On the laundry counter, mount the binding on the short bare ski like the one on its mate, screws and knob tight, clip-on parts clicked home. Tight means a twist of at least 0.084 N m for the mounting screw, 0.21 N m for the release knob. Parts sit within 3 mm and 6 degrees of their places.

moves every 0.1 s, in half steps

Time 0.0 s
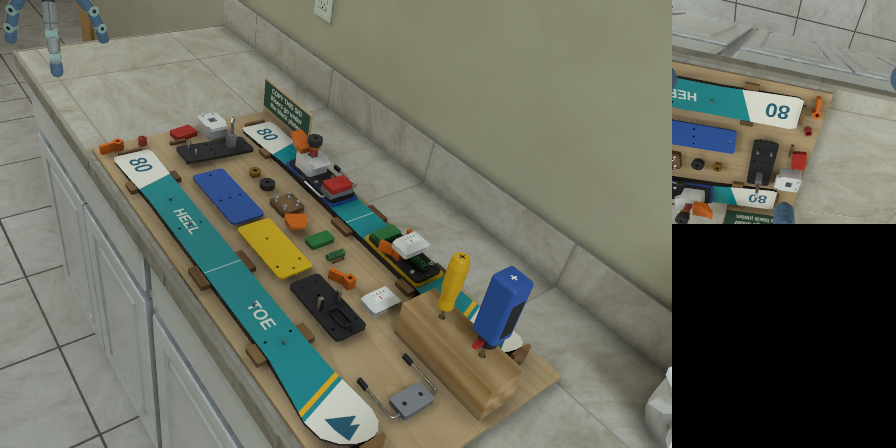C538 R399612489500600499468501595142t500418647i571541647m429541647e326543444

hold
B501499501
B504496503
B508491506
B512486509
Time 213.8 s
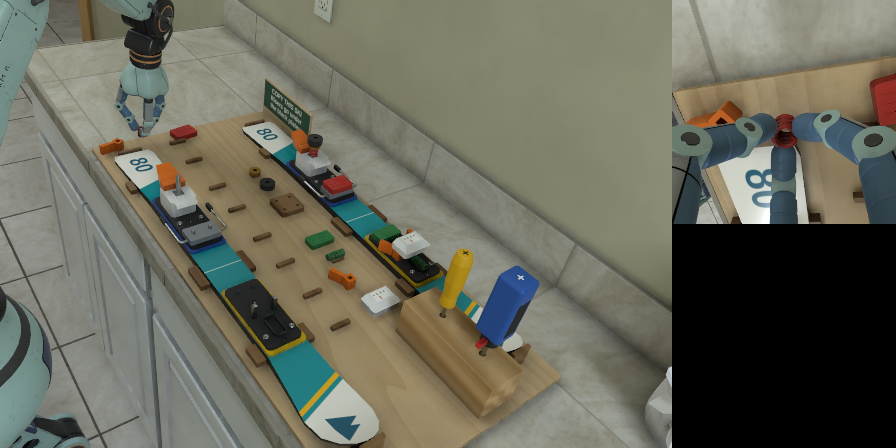C538 R419672532490599502599510494013t500486646i513508646m487507646e409563460

R503470494
R507444484m510496496
R520424460
R536414437
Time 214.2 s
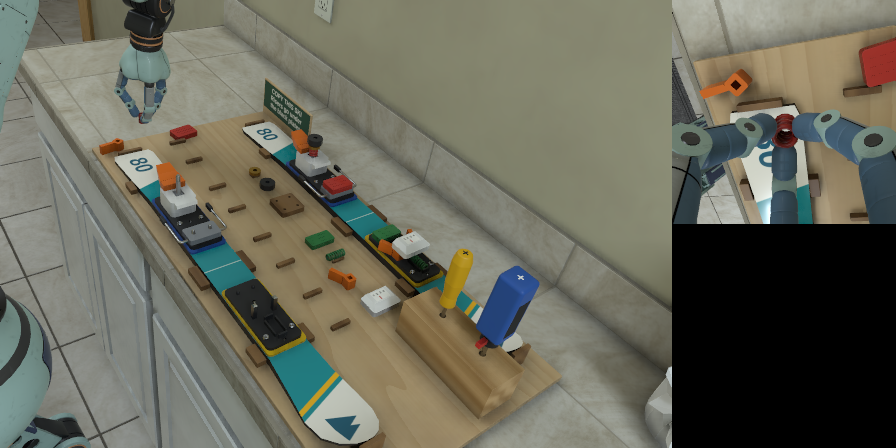C538 R422659526490599502599510494013t500486646i513508646m487508646e408558453

R546422418
R551436404500500500500
R554452398
R556464394500500500500
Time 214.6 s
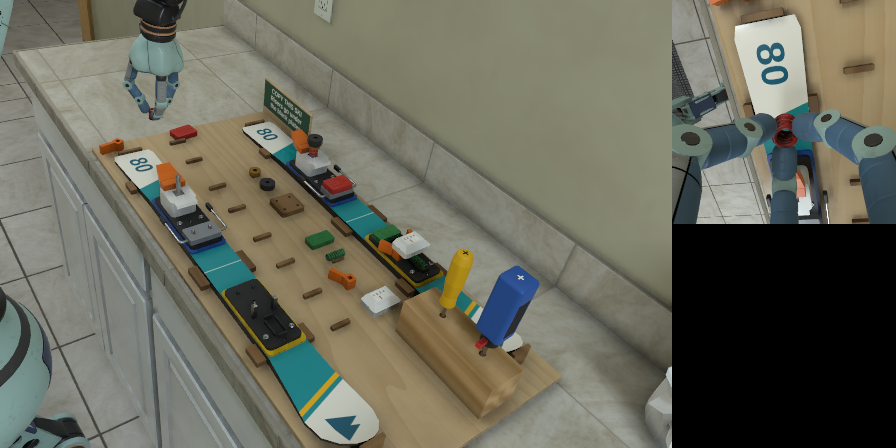C538 R433646506490599503599511494013t500486646i513508646m487508646e407548435

R558474391
R561484389
R560500393499500499500
R554514401
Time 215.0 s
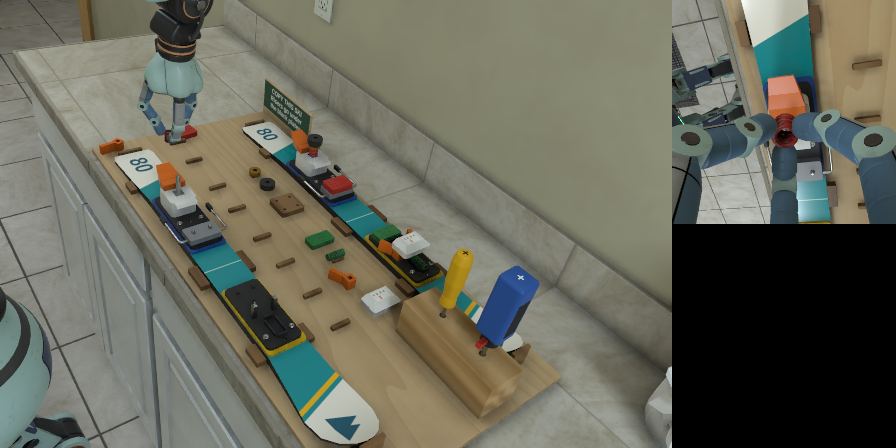C538 R446644482490599504599511494013t500486646i513508646m487508646e404543420

R536532431
R519542465
R507530487
R503510497
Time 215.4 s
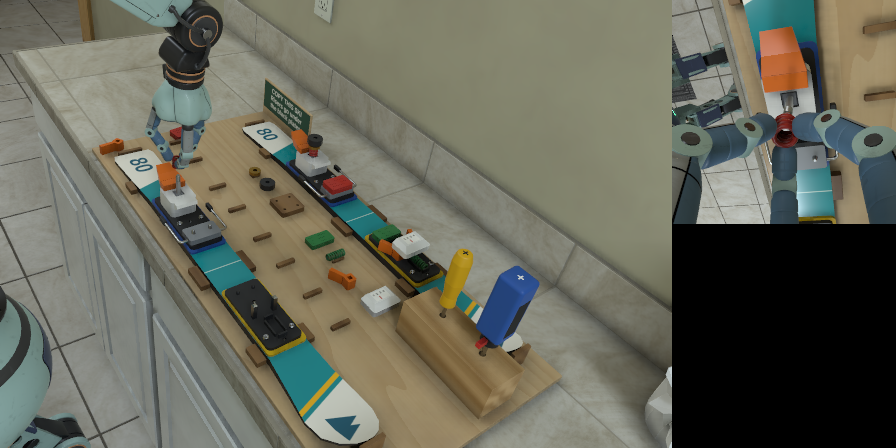C538 R450650475490599503599511494013t500486646i513508646m487508646e405543419

hold
hold
R499508501497500497500
R500514503494500494500
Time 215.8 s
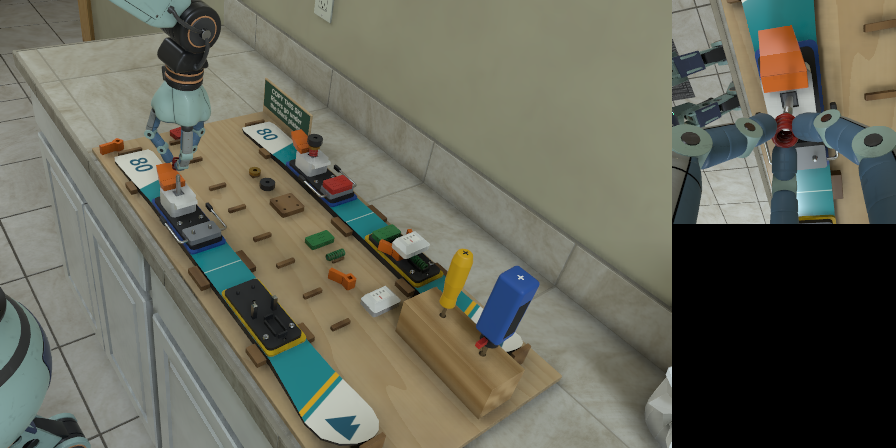C538 R450651475491600502599509494013t500486646i513508646m487508646e405543419

R499516501494500494500
R500516500
R500516500
R500516500
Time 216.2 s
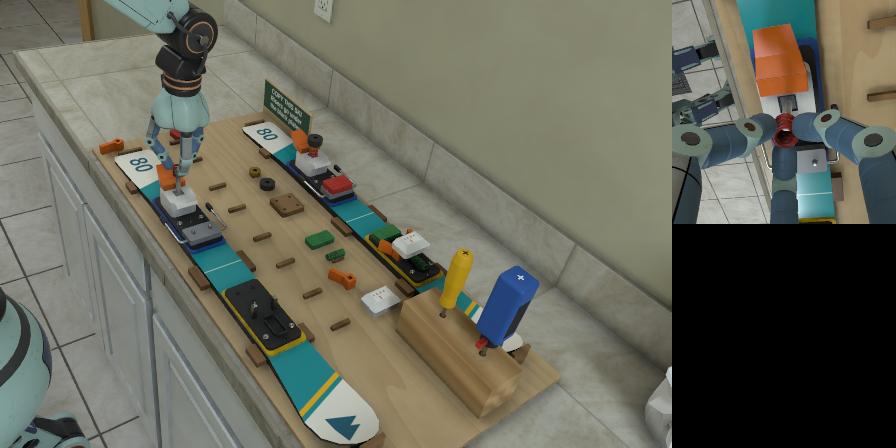C538 R450654475493600500600507493013t500486646i513508646m487508646e406544421

R500520500
R500526500t500507497m510495494
R500528500
R500526500
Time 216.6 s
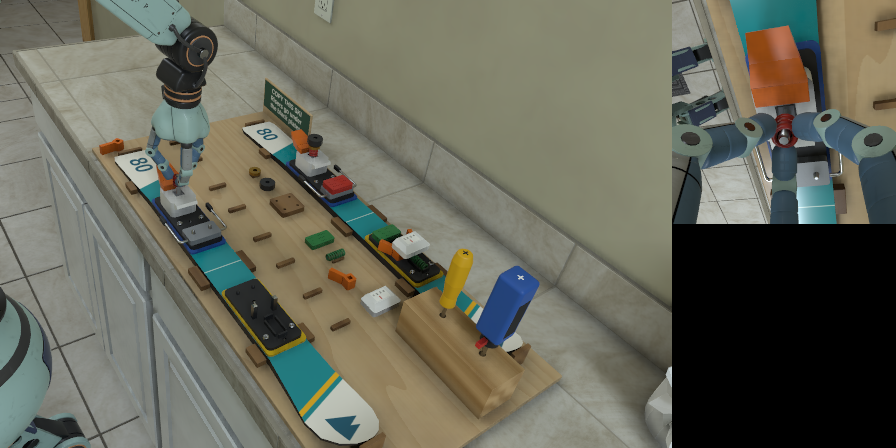C538 R450660475493600500600507493013t500485646i513507646m488508646e408545423

R500522500
R500518500
R500510500
R500504500
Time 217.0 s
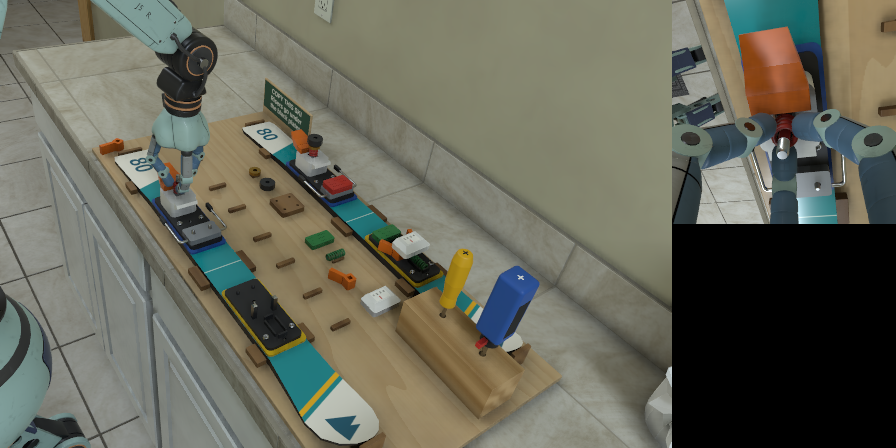C538 R450663475493600500600507494013t500485646i513507646m488508646e410546425

hold
hold
Rt500504499i494497498m505498498
Rt500499500i499500500m501500500
Rt500498500i502501500m498501500
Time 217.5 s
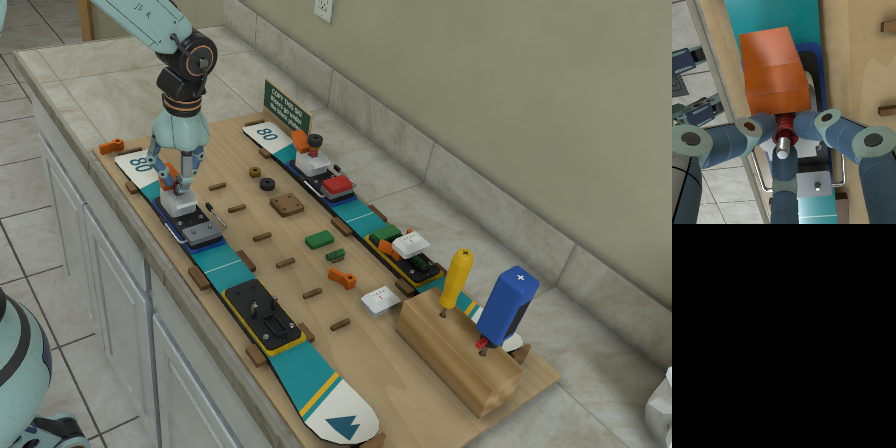C538 R450663475493600500600507493015t500485646i514508647m487508646e410546425

hold
Rt500498500
hold
R500484500
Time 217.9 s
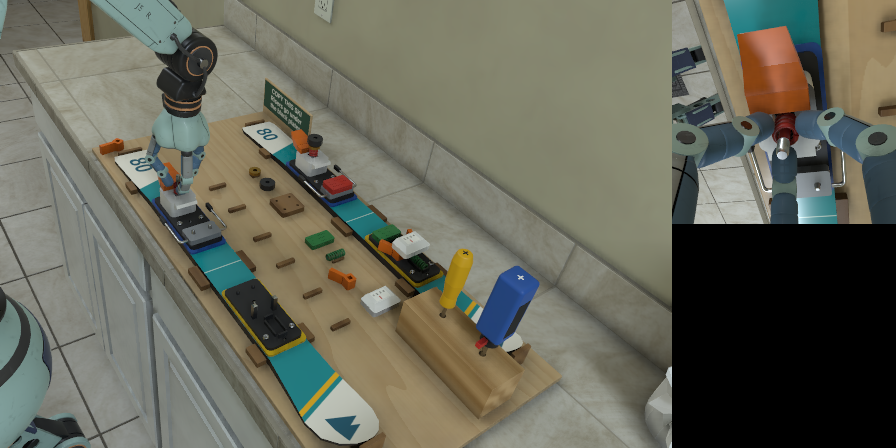C538 R450663475493600500600507493018t500483646i515509646m486509646e410546425

R500454500
R510434499t500488501i511506500m489506501
R528428497500502500500t500487501
R561444496500508500500i510506500m490506500
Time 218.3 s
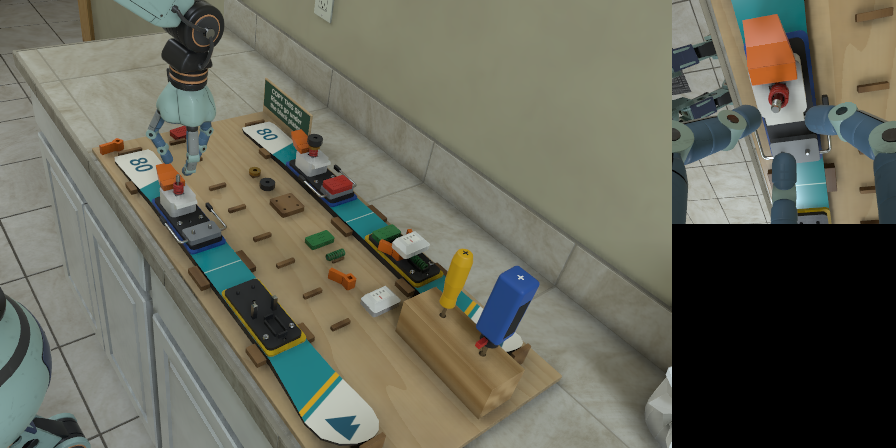C538 R454649475493600501599507492038t500472647i523513646m477513646e406544421

R599470492499512499500t500495500m495503500
R620494488497514497500
R629506488499518496500
R629514488500520494500m499500500
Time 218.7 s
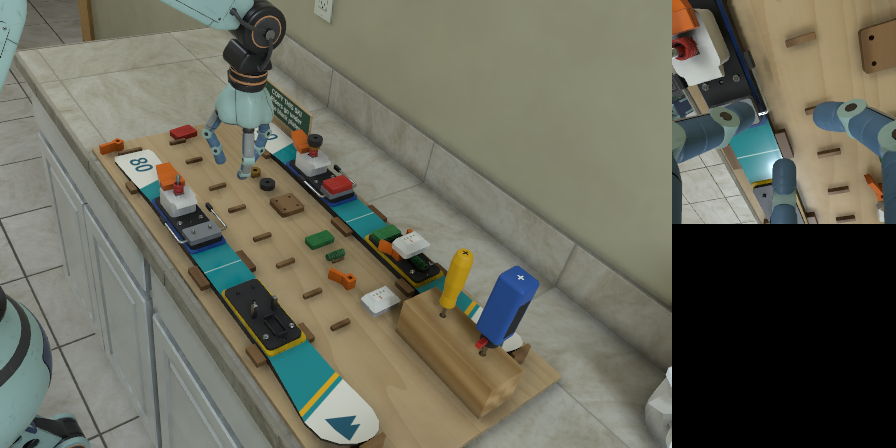C538 R480647473495600500598505480045t500469647i526515646m474515646e417548426

R626522488500520494500
R623534488497520494500
R617546488497518494500
R610564489500516494500
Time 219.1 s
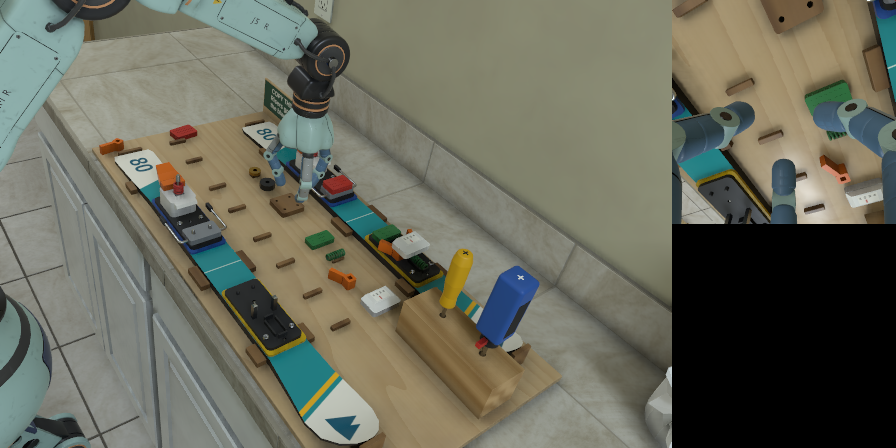C538 R506655470497600500594502466045t500469647i527515646m474515646e435559431

R595580490500516494500
R566584493500512494500
R531572497
R508548500500502497500
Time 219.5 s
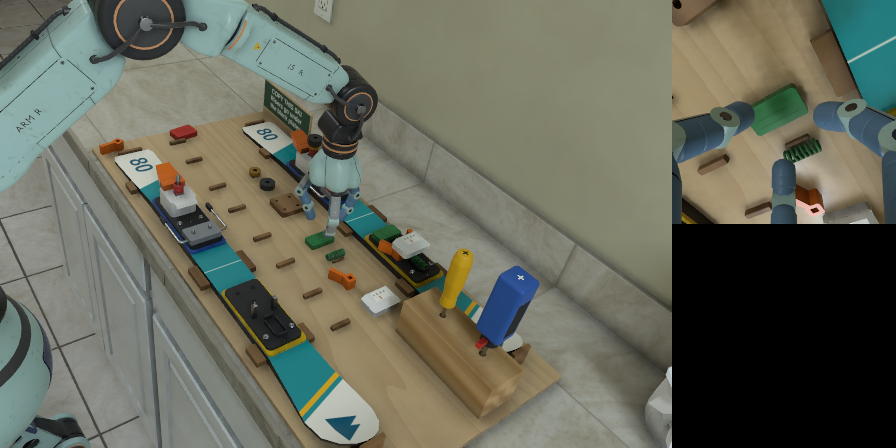C538 R518671469499600500592501460045t500469647i527515646m474515646e448571435

R500522500
R499506501
hold
hold
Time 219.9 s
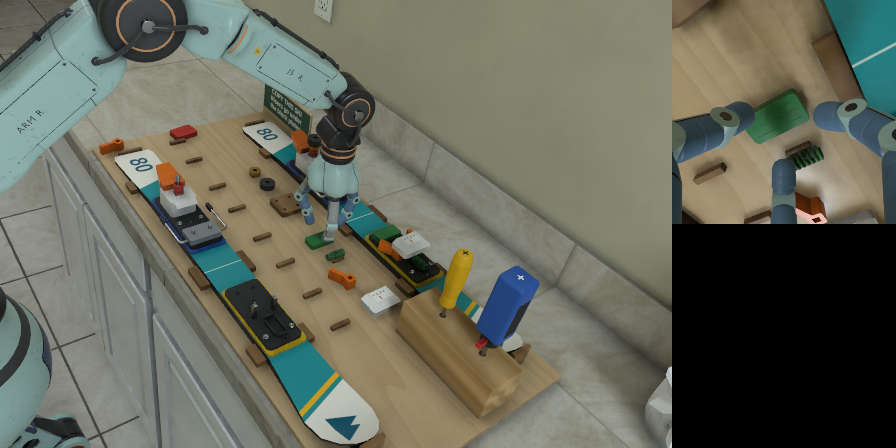C538 R518673469500600500592500460045t500469647i527515646m474515646e448571435

R500508500
R500514500
R500520503
R500520503
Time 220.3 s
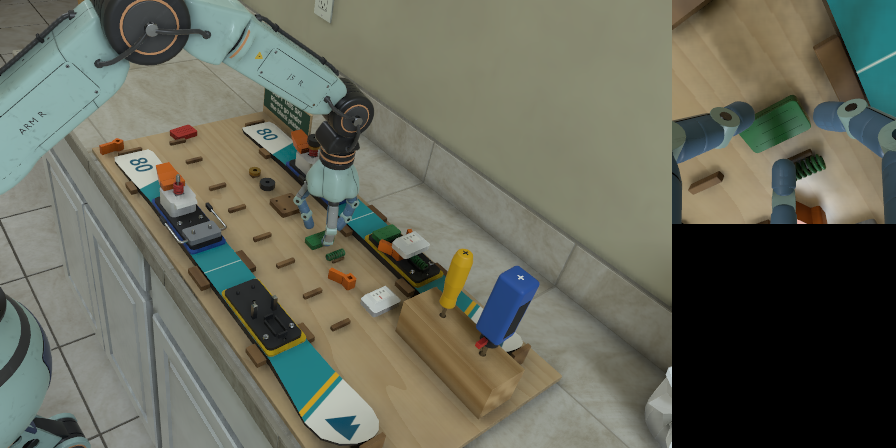C538 R518676469500600500592500460045t500469647i527515646m474515646e449573436

R499518501
R500514500
R500510500
R500506500
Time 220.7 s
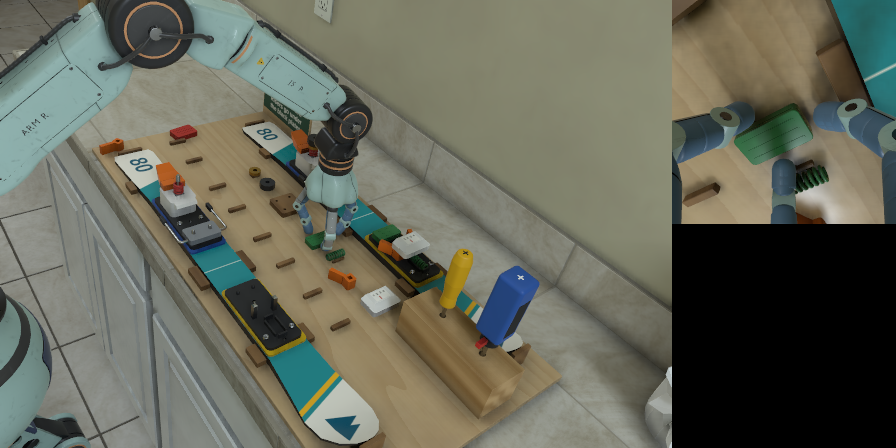C538 R518679469500600500592500460045t500469647i527515646m474515646e450574436

hold
hold
Rt500505500i496498500m504498500
hold
Rt500505500i496498500
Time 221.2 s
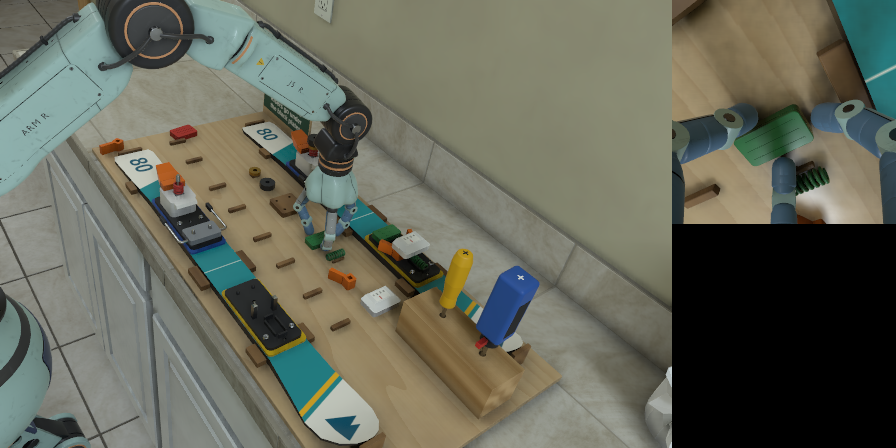C538 R518679469500600500592500460039t500473647i524514647m476514646e450574436

Rt500505500i496497500m504498500
Rt500505500i496497500m504498500
Rt500505500i496497500m504498500
Rt500501500i499500500m501499500
